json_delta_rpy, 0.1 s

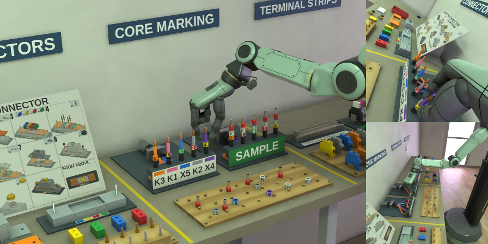R 731 151 115, 0 7 -100, 60 80 6, 5, tips 19 39 149, 22 73 150, 8 54 76, -13 52 68. Base. Camera -477 1261 804, 71 -60 -37, -66 -76 -3

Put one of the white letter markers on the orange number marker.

{"arm": {"position": {"x": -1.0, "y": -0.3, "z": 14.2}, "grip": 0.10, "middle": {"middle_x": 0.0, "middle_y": -3.0, "middle_z": 4.1}, "ring": {"ring_x": 0.0, "ring_y": -1.0, "ring_z": 3.2}}}
